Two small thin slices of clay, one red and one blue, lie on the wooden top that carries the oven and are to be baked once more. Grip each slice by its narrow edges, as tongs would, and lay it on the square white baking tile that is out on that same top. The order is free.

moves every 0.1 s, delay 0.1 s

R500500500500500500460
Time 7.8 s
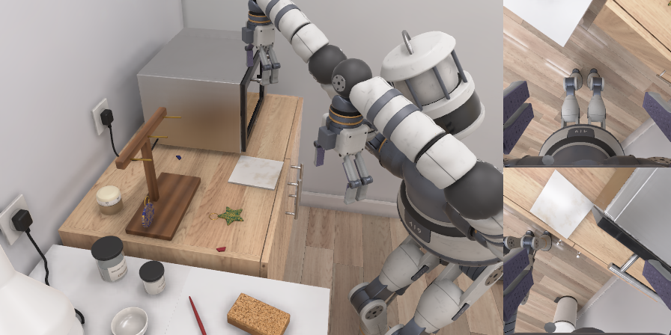C536 R504623526500600500458500591120e542597480 L542635420500600500458500591120e585602374

R498498497501497501460
R494495493503493503460
R489492488506487505500
R484491484509482507500
R477493481512477508460
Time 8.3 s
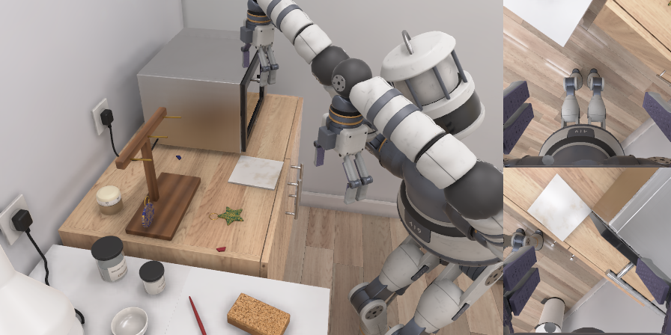C536 R500621522494600507444491583084e545596476 L542635420500600500458500591120e585602374

R471498480514473508460e505507473
R466506482516472507460e497516470
R462515486517472506469e494519471
R458523491518471505500e496519474
R456529494519471503500
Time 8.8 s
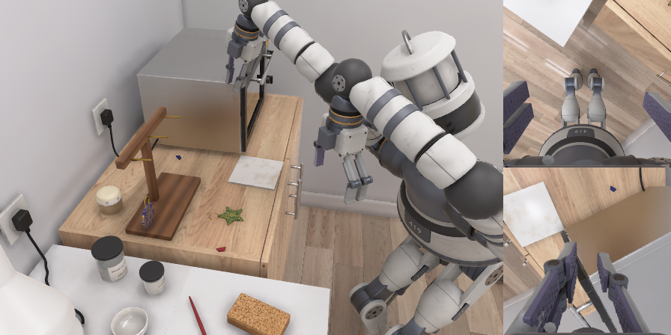C536 R480627514473592527414464536024e544603463 L542635420500600500458500591120e585602374

R456533498521472502500
R458536501522473500500
R460538504522473498500
R461540506523473497500
R463542508524475495500e487527489
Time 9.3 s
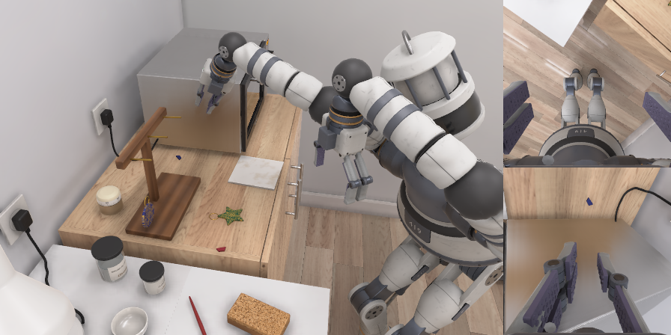C536 R460645515459580544409464479024e540613455 L542635420500600500458500591120e585602374

R465544508524477494500e485531490
R467544509524479492500e483533494
R469545510524481491500
R471546511524483490500
R473547510524484489500
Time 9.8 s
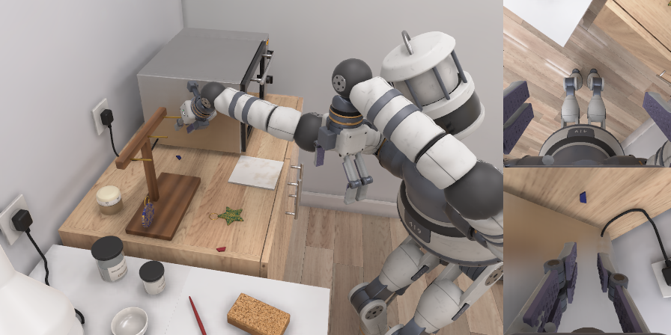C536 R445665519453567557418491444024e531629453 L542635420500600500458500591120e585602374

R478544510523486489500
R485538509519489490500
R491529507513493493500
R496521505506497496500e495510504
R498512503
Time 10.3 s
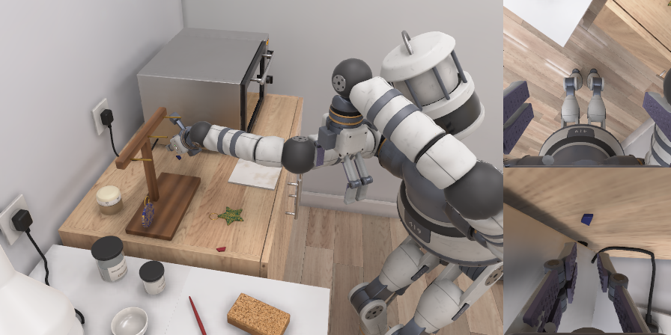C536 R438682523452557567429520433024e526643455 L542635420500600500458500591120e585602374

R500505501
hold
R500500500
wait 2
R500502498
R499503497
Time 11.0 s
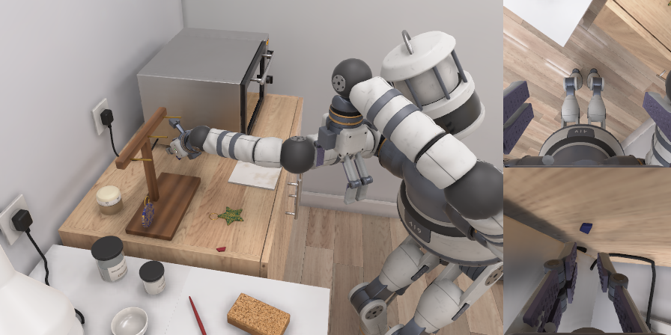C536 R438683523452557567429520432024e526643455 L542635420500600500458500591120e585602374

R498504495
R498505496
R499506496
R500506498
R500505499
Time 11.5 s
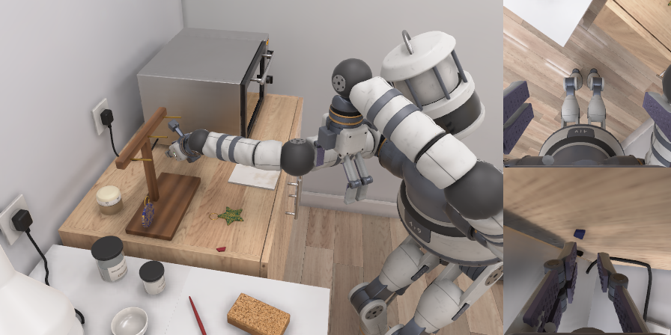C536 R438686521453557567429520433024e526645455 L542635420500600500458500591120e585602374

R500505500
R500504500
R500504500
R500500500
hold
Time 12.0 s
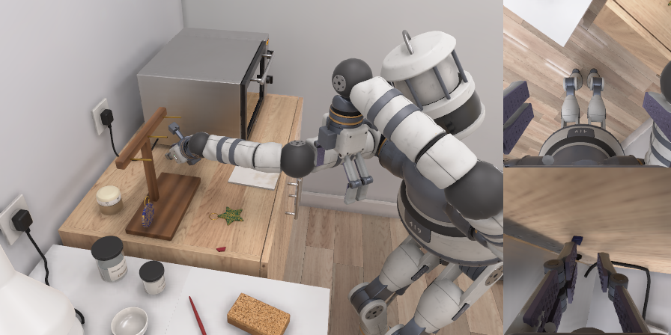C536 R438687521452557567429520432024e526645455 L542635420500600500458500591120e585602374

hold
hold
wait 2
R500503500
R500505500499500500500
R501505499498500499500
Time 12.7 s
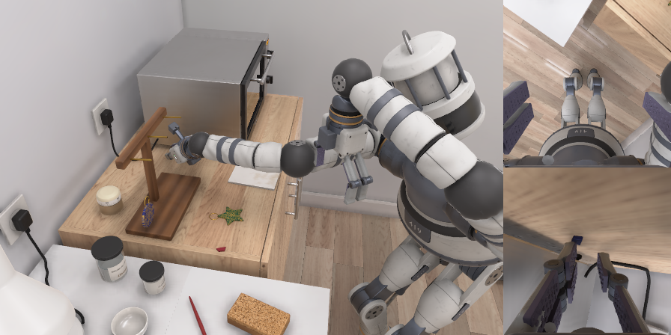C536 R438687521452557567429520432024e526645455 L542635420500600500458500591120e585602374

R502505498496499498500
R504505496494498496500
R506505494491497494500e501475508
R508505492489496492500e500466513
R510505490488495491500e502462516
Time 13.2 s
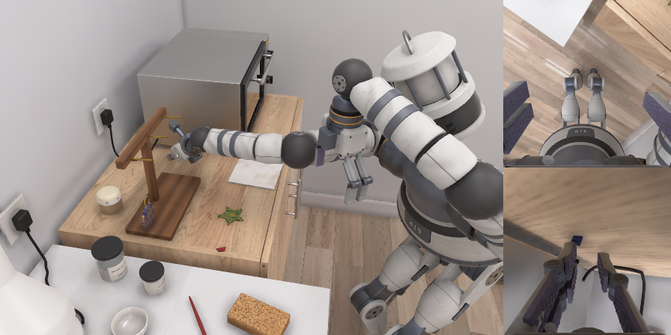C536 R439687519454566559433518428024e526636457 L542635420500600500458500591120e585603374

R511505488488494490500e502464518
R511506487488493490500e501467521
R510506487489493490500e503471521
R509506489491494491500e501477521
R507506491493495493500
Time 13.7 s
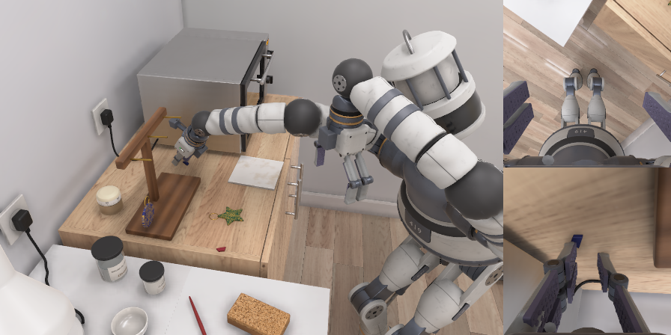C536 R444687513460581542444515418024e528621466 L542635420500600500458500591120e585602374

R505504493494496495500
R503500496494500496500
R502495500493504495500
R504493503491508494500
R508494506489510493500
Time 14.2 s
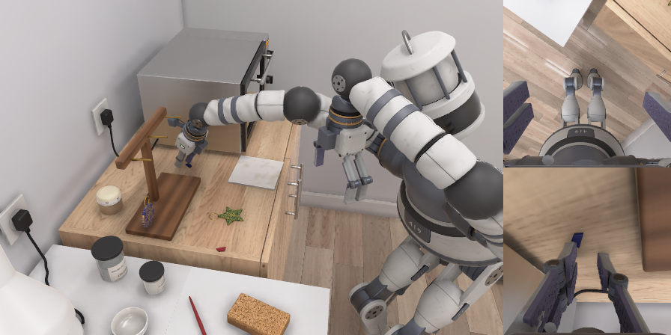C536 R447685512470590532442509419024e527618472 L542635420500600500458500591120e585602374

R507498506487512492500
R504501505487512491500
R503504504487512491500
R503504504488512492500
R502503502492508495500
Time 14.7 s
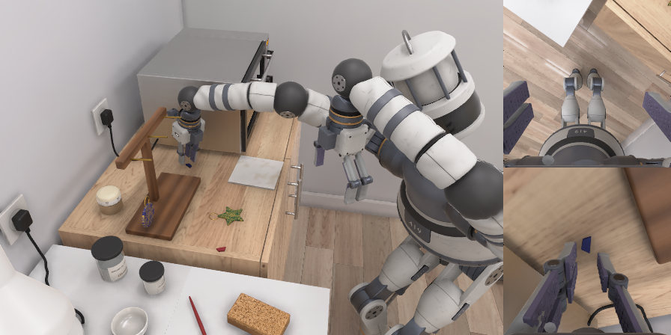C536 R449686514489598516427503432024e521622486 L542635420500600500458500591120e585602374

R500502501
hold
hold
hold
R501503499500501500500
R502505498
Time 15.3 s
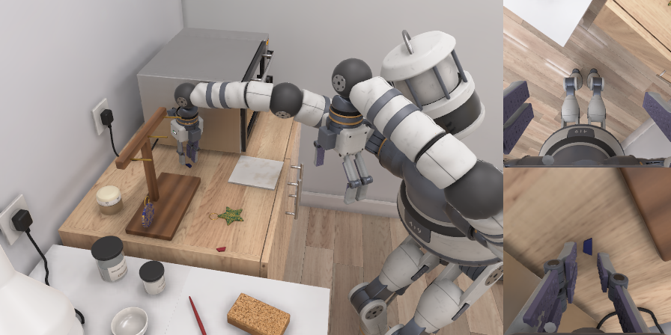C536 R449687514490598515426503432024e520624488 L542635420500600500458500591120e585602374

R502507499499501500500
R500507500
R500505500
R500503500
R500502500500500500484
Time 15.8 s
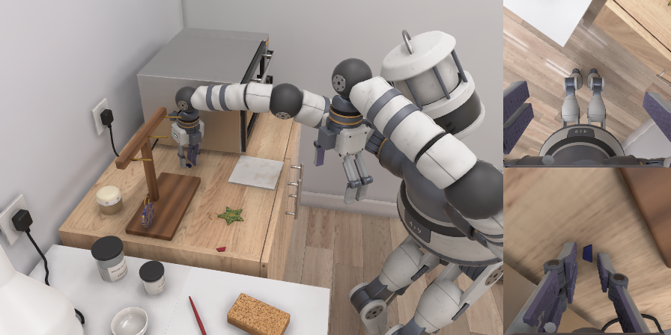C536 R449689514490598514426502433024e520624487 L542635420500600500458500591120e585602374

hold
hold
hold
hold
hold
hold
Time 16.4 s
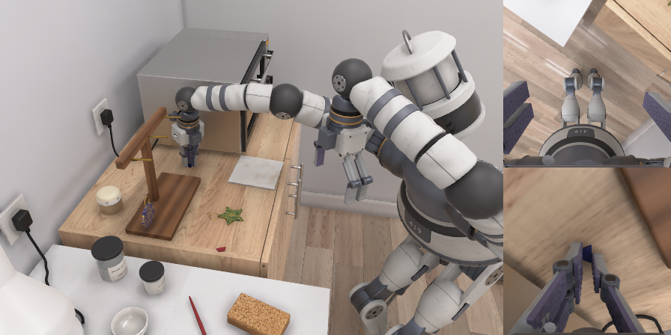C536 R449689514490598514426502433010e520624487 L542635420500600500458500591120e585602374

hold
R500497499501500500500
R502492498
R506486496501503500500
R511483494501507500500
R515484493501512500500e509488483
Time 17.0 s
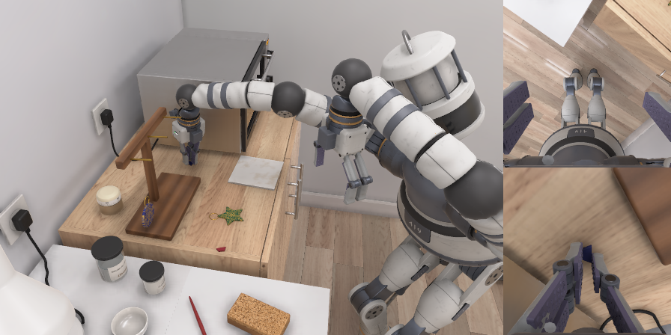C536 R451685513490598516423503436011e522621485 L542635420500600500458500591120e585602374

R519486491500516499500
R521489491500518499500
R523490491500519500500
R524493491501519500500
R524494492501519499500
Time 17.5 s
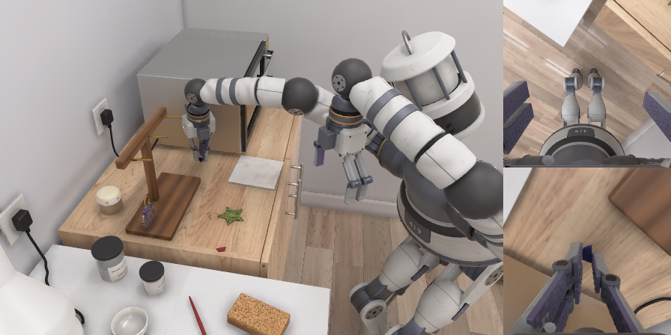C536 R462679508495598519408502462011e528614475 L542635420500600500458500591120e585602374

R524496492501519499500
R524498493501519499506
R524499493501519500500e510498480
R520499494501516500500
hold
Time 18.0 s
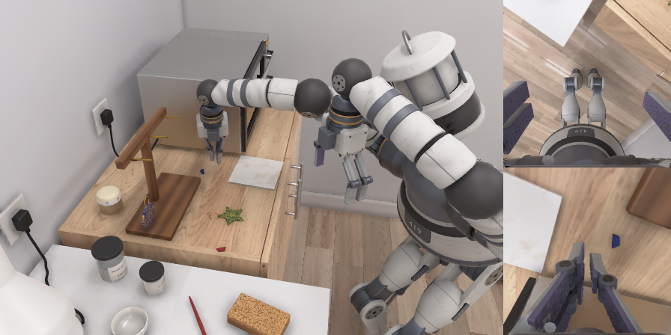C536 R474678505501598521400502494006e534611466 L542635420500600500458500591120e585602374

R504501499
hold
hold
R495496500498499500513
R489494500495497499500
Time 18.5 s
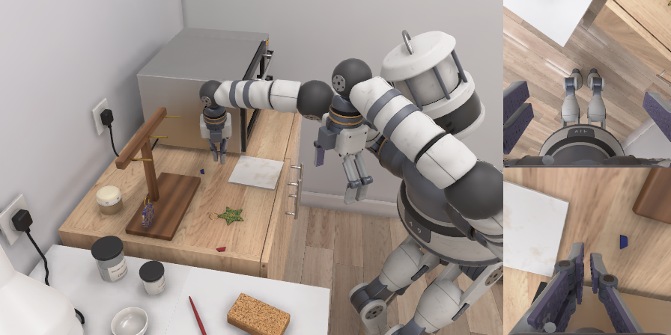C536 R474677505501598521400503494018e534611466 L542635420500600500458500591120e585602374

R480502500491495498500
R474514499489494498504
R473521500489495498500
R478522499490495499500
R486518500493496500500
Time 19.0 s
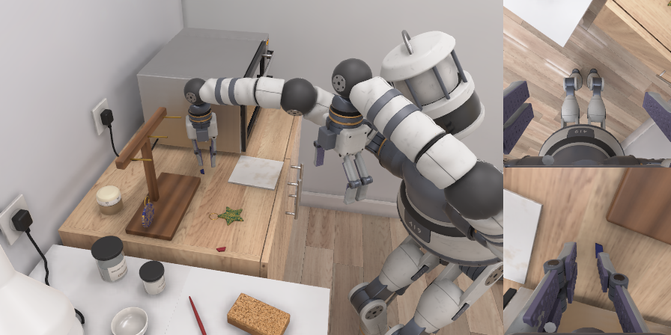C536 R463683504505600505401505485024e524618480 L542635420500600500458500591120e585602374

R492514500495497501500
hold
R499503500
hold
hold
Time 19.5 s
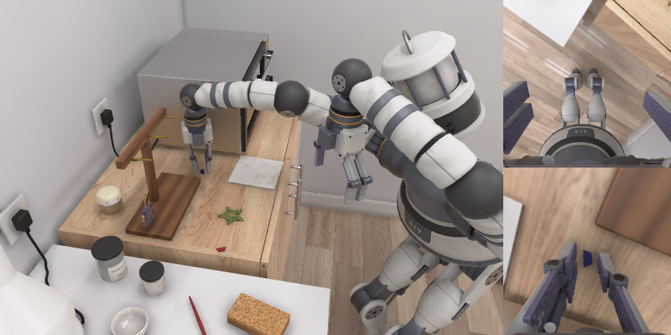C536 R461687504504600501402504483024e522620483 L542635420500600500458500591120e585602374

hold
R500502500
R500505499
R500507499
R500507500
R500506500
R500504500
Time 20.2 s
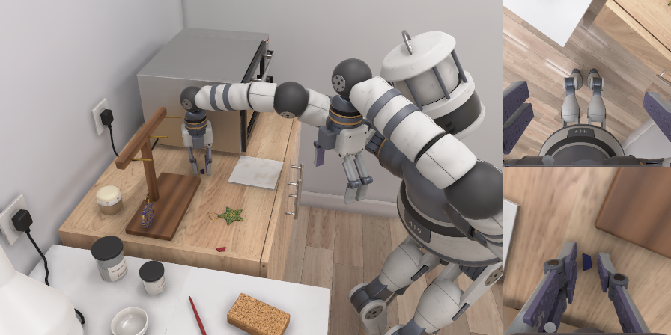C536 R461689504504600501402504483024e522621482 L542635420500600500458500591120e585602374

hold
R500501500500501499484
hold
R500502500
hold
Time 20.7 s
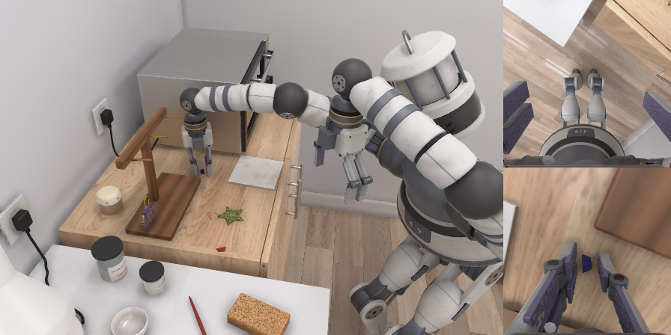C536 R461690504504600501401504483013e522621483 L542635420500600500458500591120e585602374

hold
hold
hold
hold
R501496499
R502491498501500500500
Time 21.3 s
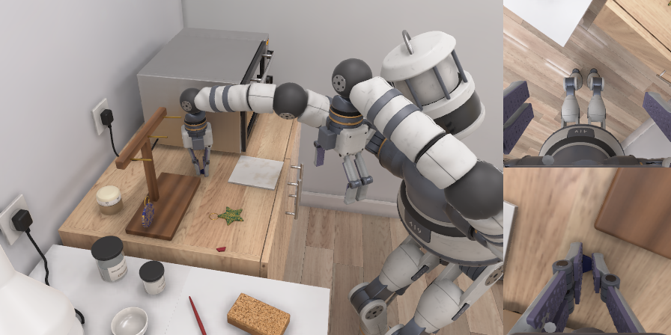C536 R461690504504600501401504483011e522621483 L542635420500600500458500591120e585602374

R506486497501504501500
R511484496502508501500e510487486
R517484494502513501500e514485480
R521485493502517501500e516484478
R524489493502518500500e519485477
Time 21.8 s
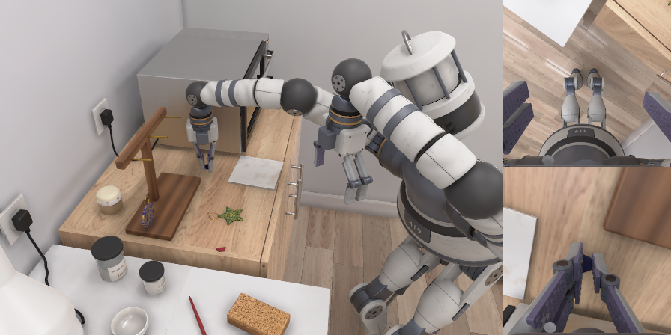C536 R467682502502600503400502500011e528614475 L542635420500600500458500591120e585602374

R525492493502519500500e518488477
R526495494502519500500
R527497494502519500500
R527498495501519500500
R526500496501519500500
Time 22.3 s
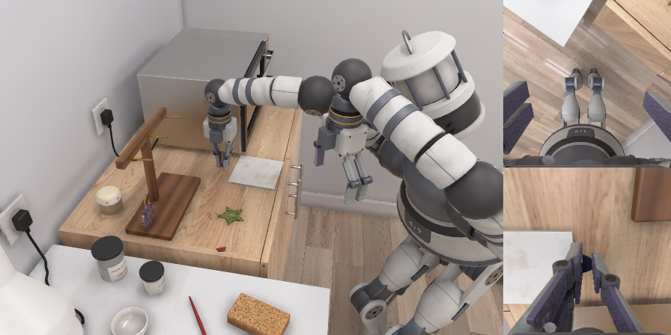C536 R481680499502600505406500535011e537608464 L542635420500600500458500591120e585602374

R525503497500519500500
R525505499499519500500
R523507502497518499500e508499492
R521509504497516499500
R517512505497511499500
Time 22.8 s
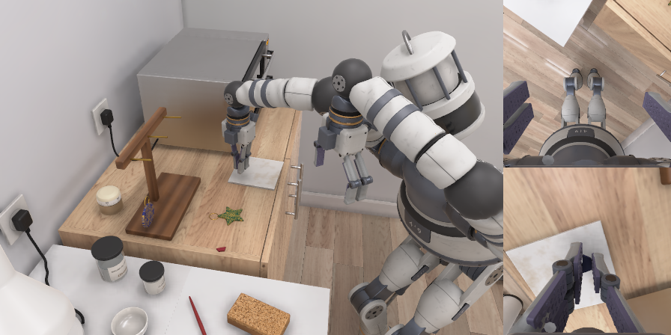C536 R492683499502600502419501559011e543607459 L542635420500600500458500591120e585603374

R514514505497507499500
R509512504497503499500
R504509503
R501505501
R500503500500500500509
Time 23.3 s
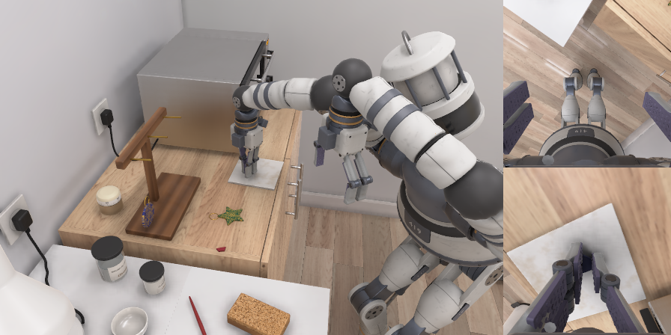C536 R496688501503600498423504564010e542607461 L542635420500600500458500591120e585602374

hold
R500499500
hold
hold
hold
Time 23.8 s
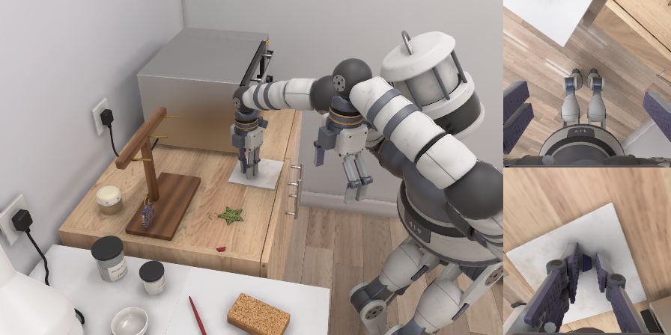C536 R496688501503600498423504564020e542606461 L542635420500600500458500591120e585602374

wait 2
R499492496 L502500495
R498485490500501500500 L505500489
R495481477500504500500 L509500480
R492483464500508500504e511506479 L512500475
R489486453500512500500e512510475 L513500471
R487491447500514500500e514502484 L514500469
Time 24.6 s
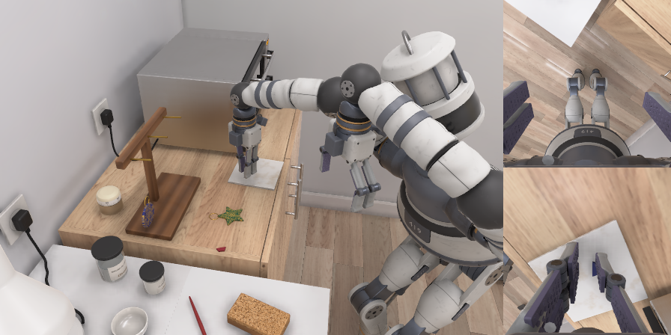C536 R494680490503600498428503570020e547608453 L546635412499600500458500591120e590603364

R487495444500515500500e513494495 L513500470
R487497443500515501500e510491501 L512500473
R486499443500515501500e505496500 L510500478
R486501442499515501500e500501499 L508500484
R486503443499516501500e496506497 L504499491
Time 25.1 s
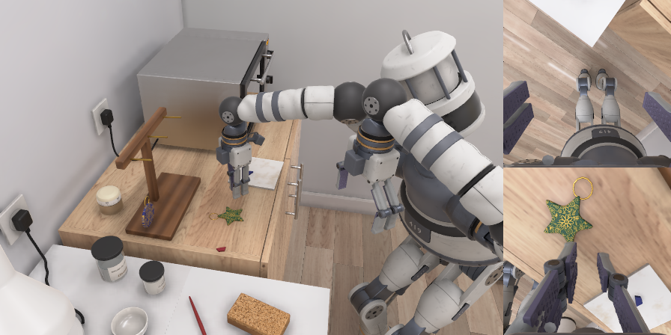C536 R487678463502600499448502585024e551607451 L552635399499600500458499591120e596605354

R487506443499516501500e492510496
R487509444499515501500e490514495 L500500500
R487510446498514501500e485518495
R489512454498512500500e485518498
R491513463499510500500e485516501
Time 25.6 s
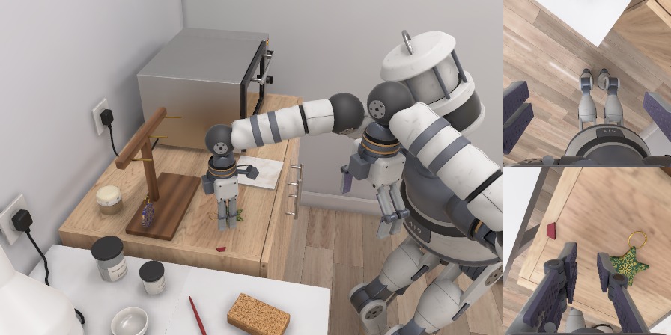C536 R481682435501600499471501596024e545614449 L553635398500600500458500591120e597605354

R494513475499507501500e488510502
R496511486
R498507494
hold
hold
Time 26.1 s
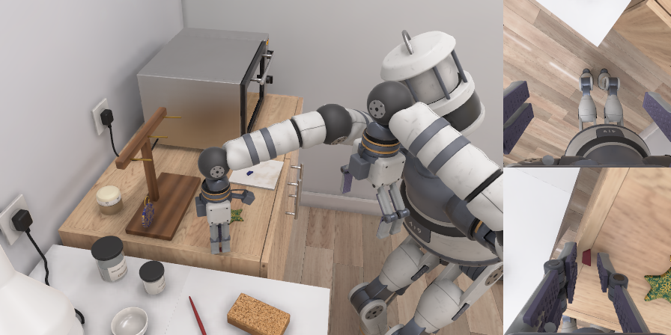C536 R479687426500600499479501598024e542618449 L553635398500600500458500591120e597605354

hold
R499503500499501500500
R499505500
R499507501e496500503
R500507501500501500500e496498505
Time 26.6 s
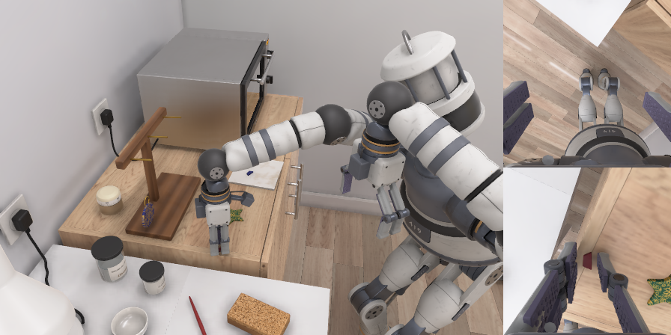C536 R479688426500600498480502598024e542618449 L553635398500600500458500591120e597605354

R500505500e496498505
R500503500e497499503
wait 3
R500502500500500500485
hold
Re498499503
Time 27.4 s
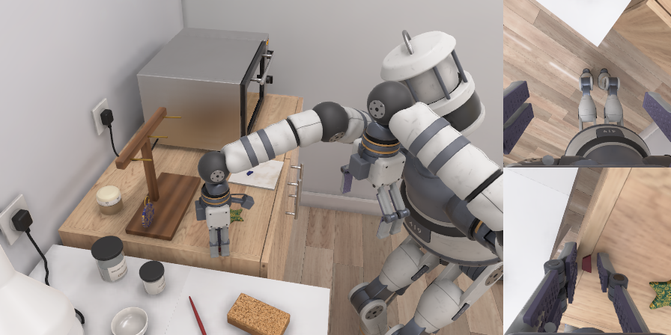C536 R479690426500600498481502598024e541617451 L553635398500600500458500591120e597605354

hold
hold
hold
hold
hold
Re497497505
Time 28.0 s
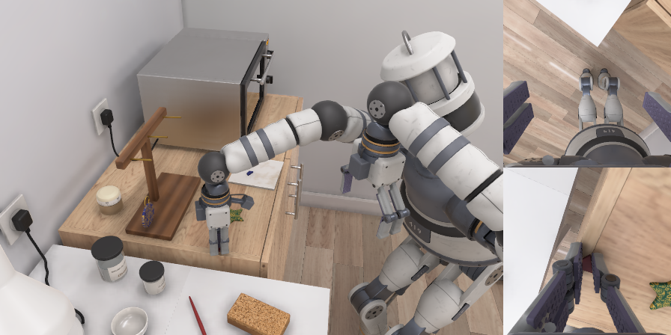C536 R479690426500600498481502598011e540617451 L553635398500600500458500591120e597605354

Re492494513
Re488493519
Re487494523
Re486496524
Re485499524
